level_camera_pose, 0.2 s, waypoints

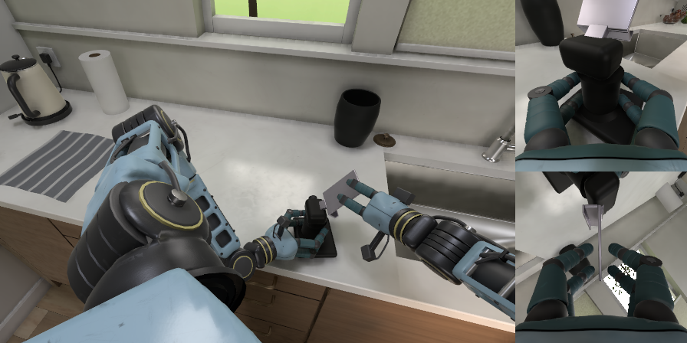R 206 441 388, -31 41 86, -81 -59 -1, 19, tips 19 -18 131, 19 18 131, -19 18 131, -19 -18 131. L 137 572 393, 83 18 53, 53 0 -85, 48, tips 19 32 130, 19 -32 131, -19 -33 131, -19 32 131. Camera 621, 0 69 72, 100 0 0
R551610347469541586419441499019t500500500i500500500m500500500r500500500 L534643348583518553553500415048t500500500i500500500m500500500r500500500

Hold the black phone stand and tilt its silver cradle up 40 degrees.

R551611349469541586419441499016t500501500i500499500m500499500r500501500 L534643348583517553553500415033t500469489i500548476m500548476r500453477
